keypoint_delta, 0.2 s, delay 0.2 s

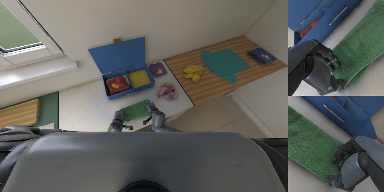R 40 748 246, -1 100 5, -28 -5 96, 28, tips 17 24 123, 26 69 125, 6 68 124, -14 68 121. L -161 748 190, -1 100 6, 13 6 -99, 27, tips 17 -25 123, 26 -69 125, 6 -69 125, -15 -69 121. Base. Head 0 63. Camera 774, 0 89 45, 100 0 0

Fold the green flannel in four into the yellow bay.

R500511500500500498497499507t500500500i500500500m500501500r500500500 L501510499499500507500499498t500500500i500500500m500500500r500500500
